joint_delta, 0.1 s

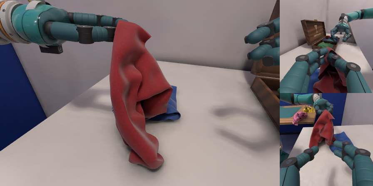R joints 75 76 -74 120 143 -31 22, 388 -55 162, 0 89 -46, 100 0 1, 34, tips 0 -26 145, 12 25 146, -12 25 147. L joints 15 65 -16 120 138 -36 15, 399 141 168, 30 -95 -8, -95 -30 -1, 0, tips 0 8 146, 12 -4 147, -12 -4 147. Torso joints 481. Base. Head 20 31. Camera 193 31 198, 80 29 -52, 34 -94 0

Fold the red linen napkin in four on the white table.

R498488512481513475487501t500500500i500500500m500500500 L512481508477508453472500t500473484i500521488m500521489 B500500500 E499501
